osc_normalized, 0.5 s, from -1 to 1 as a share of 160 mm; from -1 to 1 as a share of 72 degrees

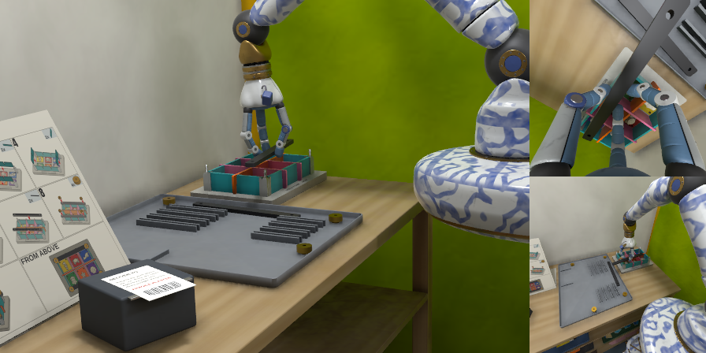R 554 6 909, -11 0 -99, 99 10 -11, 28, tips 0 -21 151, 20 11 147, -20 12 147. Base. Camera -255 1605 1286, 44 -86 -24, -89 -45 -4

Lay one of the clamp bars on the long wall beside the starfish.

[-0.009, -0.386, -0.100, 0.003, 0.008, -0.072, 0.81, 0.000, 0.000, 0.000, 0.000, 0.000, 0.000, 0.000, 0.000, 0.000, 0.000, 0.000, 0.000]
